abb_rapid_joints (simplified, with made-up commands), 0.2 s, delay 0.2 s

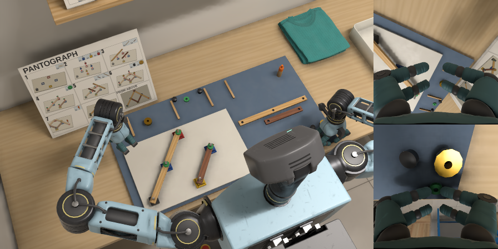R joints 93 106 -121 131 -104 81 -63, 234 -396 832, -21 0 -98, -1 -100 0, 13, tips 19 -14 109, 19 15 109, -19 15 109, -19 -14 109. L joints 108 64 -112 103 -84 83 61, 471 312 958, 1 0 -100, 91 41 1, 20, tips 19 18 109, 19 -18 109, -19 -19 109, -19 18 109. Torso joints 690. Base. Camera -139 309 2242, 41 -16 -90, -39 -92 -1
T_ROB_R: MoveAbsJ [93.5,106.5,-121.0,130.8,-103.8,80.7,-63.1], v10, fine, tool0;
T_ROB_R: g_MoveTo 12.9;
T_ROB_R: Set_thumb [18.6,-14.2,108.9];
T_ROB_R: Set_index [18.6,14.9,109.2];
T_ROB_R: Set_middle [-18.6,14.6,109.1];
T_ROB_R: Set_ring [-18.6,-14.4,109.1];
T_ROB_L: MoveAbsJ [108.2,64.1,-111.9,103.1,-83.9,82.8,61.1], v10, fine, tool0;
T_ROB_L: g_MoveTo 20.2;
T_ROB_L: Set_thumb [18.5,18.2,108.8];
T_ROB_L: Set_index [18.6,-18.2,109.0];
T_ROB_L: Set_middle [-18.6,-18.5,108.9];
T_ROB_L: Set_ring [-18.6,18.3,108.7];
Set_torso [690.2];
Set_base [0.0,0.0,0.0];

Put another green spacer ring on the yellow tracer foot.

T_ROB_R: g_MoveTo 14.1;
T_ROB_R: Set_thumb [18.6,-14.7,108.9];
T_ROB_R: Set_index [18.6,15.4,109.3];
T_ROB_R: Set_middle [-18.6,6.7,109.1];
T_ROB_R: Set_ring [-18.6,-6.6,109.0];
T_ROB_L: Set_thumb [18.5,18.0,108.8];
T_ROB_L: Set_index [18.6,-18.1,108.9];
T_ROB_L: Set_middle [-18.6,-18.8,109.1];
T_ROB_L: Set_ring [-18.6,18.5,108.8];
Set_base [0.1,0.0,0.0];
